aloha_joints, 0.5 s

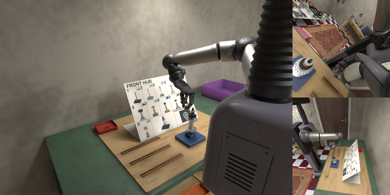R joints 131 56 39 93 -48 -106 -148, 387 -286 221, 0 1 -100, -99 14 0, 8, tips 13 28 105, 20 50 106, 5 48 105, -8 36 48. Torso joints 844. Base. Camera -14 341 549, 67 -65 -37, -70 -72 -1
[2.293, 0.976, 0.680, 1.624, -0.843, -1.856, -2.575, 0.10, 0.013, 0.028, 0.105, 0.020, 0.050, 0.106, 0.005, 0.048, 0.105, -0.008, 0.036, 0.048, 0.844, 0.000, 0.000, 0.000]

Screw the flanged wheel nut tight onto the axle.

[2.294, 1.021, 0.625, 1.437, -0.954, -1.955, -2.794, 0.00, 0.014, 0.035, 0.103, 0.019, 0.043, 0.104, 0.005, 0.047, 0.104, -0.008, 0.035, 0.049, 0.844, 0.000, 0.000, 0.000]
